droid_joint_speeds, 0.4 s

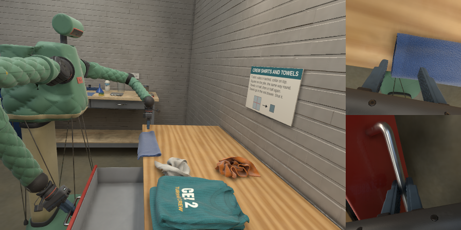R joints 29 96 -112 122 -60 -43 48, 251 -596 698, 67 0 -74, -74 0 -67, 12. L joints 76 52 -100 120 72 -71 71, 610 178 862, 0 -9 -100, 0 -100 9, 55. Torso joints 752. Base. Camera 542 -1461 1387, 16 96 -24, 99 -14 7

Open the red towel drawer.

[-0.01, 0.00, -0.01, 0.00, -0.02, -0.01, 0.01, 1.00, 0.00, 0.00, 0.00, 0.00, 0.00, 0.00, 0.00, 0.50, 0.000, 0.000, 0.000, 0.000]
